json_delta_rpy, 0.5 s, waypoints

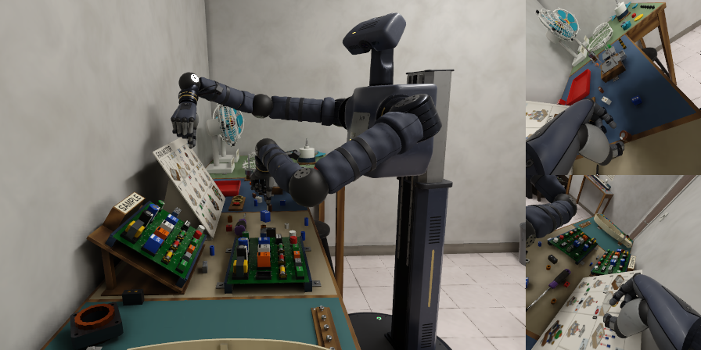R 646 -102 263, 0 0 -100, 17 98 0, 8, tips 15 31 124, 15 63 126, 7 44 74, -10 40 66, -21 39 59. L 398 -138 45, -1 0 -100, -2 100 0, 15, tips 15 -26 124, 15 -68 125, 6 -44 74, -10 -40 66, -21 -39 59. Base. Camera 594 1064 401, -15 -97 -21, -99 16 -3

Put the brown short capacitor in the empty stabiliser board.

{"right": {"position": {"x": -0.2, "y": 0.1, "z": -0.1}, "thumb": {"thumb_x": -0.1, "thumb_y": 0.0, "thumb_z": -0.1}, "index": {"index_x": -0.1, "index_y": -0.1, "index_z": 0.0}, "middle": {"middle_x": -0.1, "middle_y": -0.1, "middle_z": 0.6}, "ring": {"ring_x": 0.0, "ring_y": 0.0, "ring_z": 0.5}, "little": {"little_x": 0.2, "little_y": 0.1, "little_z": 0.4}}, "left": {"position": {"x": -7.7, "y": 2.2, "z": -17.0}, "rotation": {"roll": -0.4, "pitch": -0.5, "yaw": -0.5}, "grip": 0.09, "thumb": {"thumb_x": 0.0, "thumb_y": -5.0, "thumb_z": 0.0}, "index": {"index_x": 0.0, "index_y": 4.0, "index_z": 0.0}, "middle": {"middle_x": -0.1, "middle_y": 0.1, "middle_z": -0.6}, "ring": {"ring_x": 0.0, "ring_y": 0.0, "ring_z": -0.4}, "little": {"little_x": 0.4, "little_y": 0.0, "little_z": -0.4}}}
